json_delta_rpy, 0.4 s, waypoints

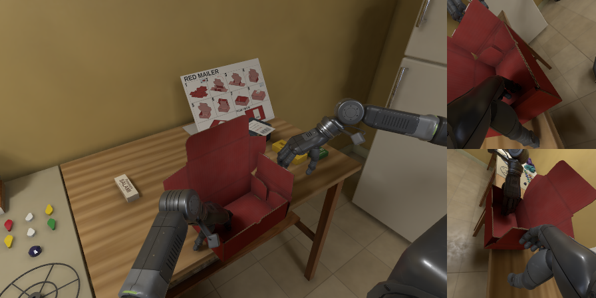R 455 -188 971, 4 10 -99, 42 90 11, 62, tips 15 9 125, 21 88 126, 4 85 125, -13 86 122, -28 87 109. L 467 104 858, 14 8 -99, -14 99 6, 96, tips 15 10 124, 20 -104 125, 3 -106 124, -13 -96 121, -28 -96 106. Base. Camera 31 328 1496, 70 -43 -57, -53 -85 -2

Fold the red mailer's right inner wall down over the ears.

{"right": {"position": {"x": 15.8, "y": 15.9, "z": -3.3}, "rotation": {"roll": 8.9, "pitch": -4.3, "yaw": 13.7}, "grip": 0.63, "thumb": {"thumb_x": 0.1, "thumb_y": 0.0, "thumb_z": 0.0}, "index": {"index_x": 0.0, "index_y": -2.0, "index_z": -0.1}, "middle": {"middle_x": 0.0, "middle_y": 0.3, "middle_z": 0.3}, "ring": {"ring_x": 0.0, "ring_y": -0.2, "ring_z": 0.0}, "little": {"little_x": 0.0, "little_y": -0.2, "little_z": 0.3}}, "left": {"position": {"x": -3.2, "y": 2.7, "z": -13.2}, "rotation": {"roll": 2.9, "pitch": 1.1, "yaw": 0.2}, "grip": 0.88, "thumb": {"thumb_x": 0.1, "thumb_y": -2.4, "thumb_z": 1.3}, "index": {"index_x": 0.6, "index_y": 2.1, "index_z": 0.7}, "middle": {"middle_x": 0.7, "middle_y": 5.5, "middle_z": 1.8}, "ring": {"ring_x": 0.0, "ring_y": 0.2, "ring_z": 0.0}, "little": {"little_x": -0.1, "little_y": 0.0, "little_z": 0.2}}, "base": {"forward": 0.3, "left": 0.1, "turn_left": 0.0}}
